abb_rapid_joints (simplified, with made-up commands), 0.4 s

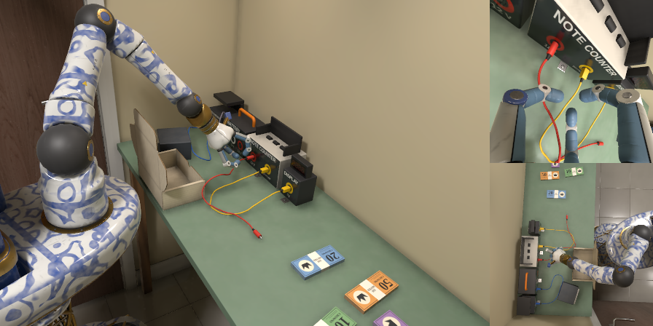R joints 138 -49 132 117 -15 2 135, 581 -94 87, 46 -47 -75, -37 -87 32, 27, tips 0 -21 132, 19 11 133, -18 11 133. Torso joints 542. Base. Camera -314 -730 745, 70 49 -52, 60 -80 6
MoveAbsJ [138.1,-48.9,132.2,116.8,-14.8,1.8,134.6], v10, fine, tool0;
g_MoveTo 26.6;
Set_thumb [0.0,-21.1,132.4];
Set_index [18.8,10.7,132.8];
Set_middle [-18.4,10.7,132.5];
Set_torso [541.5];
Set_base [0.0,0.0,0.0];

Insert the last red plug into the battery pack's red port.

MoveAbsJ [138.7,-50.2,129.4,118.1,-7.4,10.4,140.0], v200, fine, tool0;
g_MoveTo 27.0;
Set_thumb [0.0,-20.2,132.4];
Set_index [18.9,10.7,132.8];
Set_middle [-18.5,10.7,132.5];
Set_base [0.2,0.0,0.0];
